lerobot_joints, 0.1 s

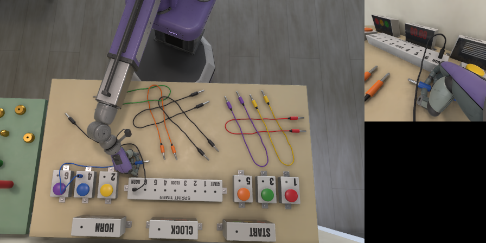R joints -4 82 134 43 -61 -29, 703 196 -3, -23 41 -88, 87 49 0, 0, tips 18 34 104, 19 56 102, 6 34 82, -8 30 75, -17 31 66. Torso joints 528. Base. Camera 718 388 1120, -21 -9 -97, -38 92 0
{"j1.pos": -4.4, "j2.pos": 82.4, "j3.pos": 134.4, "j4.pos": 42.7, "j5.pos": -61.4, "j6.pos": -29.2, "grip.pos": 0, "thumb_x.pos": 18.1, "thumb_y.pos": 34.5, "thumb_z.pos": 104.3, "index_x.pos": 19.4, "index_y.pos": 56.3, "index_z.pos": 102.2, "middle_x.pos": 6.3, "middle_y.pos": 34.1, "middle_z.pos": 82.3, "ring_x.pos": -8.3, "ring_y.pos": 30.3, "ring_z.pos": 74.8, "little_x.pos": -17.0, "little_y.pos": 31.1, "little_z.pos": 66.3, "t1.pos": 527.8, "forward.pos": 0.0, "left.pos": 0.0, "turn_left.pos": 0.0}

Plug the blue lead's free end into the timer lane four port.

{"j1.pos": -4.4, "j2.pos": 82.3, "j3.pos": 134.4, "j4.pos": 42.8, "j5.pos": -61.3, "j6.pos": -29.2, "grip.pos": 0, "thumb_x.pos": 21.6, "thumb_y.pos": 62.5, "thumb_z.pos": 82.8, "index_x.pos": 25.0, "index_y.pos": 34.3, "index_z.pos": 82.7, "middle_x.pos": 6.3, "middle_y.pos": 32.6, "middle_z.pos": 78.2, "ring_x.pos": -8.4, "ring_y.pos": 29.5, "ring_z.pos": 71.5, "little_x.pos": -16.0, "little_y.pos": 30.1, "little_z.pos": 62.1, "t1.pos": 527.7, "forward.pos": 0.0, "left.pos": 0.0, "turn_left.pos": 0.0}
